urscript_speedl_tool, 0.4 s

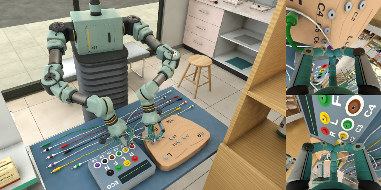R -39 819 679, 46 88 -11, -23 24 94, 1, tips 0 -8 133, 5 4 130, -9 7 133. L 89 837 729, 21 88 -43, 97 -24 -2, 1, tips 0 8 133, 6 -3 130, -7 -7 133. Base. Camera 929, 2 61 79, 100 -4 0

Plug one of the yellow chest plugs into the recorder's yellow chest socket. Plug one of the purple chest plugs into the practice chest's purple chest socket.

speedl(in_tool([0.018, 0.009, -0.014, 0.00, 0.00, 0.00]), a=5) # right
rq_move(255) # right
set_thumb([0.000, 0.000, 0.000]) # right
set_index([0.000, 0.000, 0.000]) # right
set_middle([0.000, 0.000, 0.000]) # right
speedl(in_tool([0.019, -0.010, -0.017, 0.00, 0.00, 0.00]), a=5) # left
rq_move(255) # left
set_thumb([0.000, 0.000, 0.000]) # left
set_index([-0.003, 0.003, -0.002]) # left
set_middle([0.000, 0.000, -0.002]) # left
set_base([0.000, 0.000, 0.000])
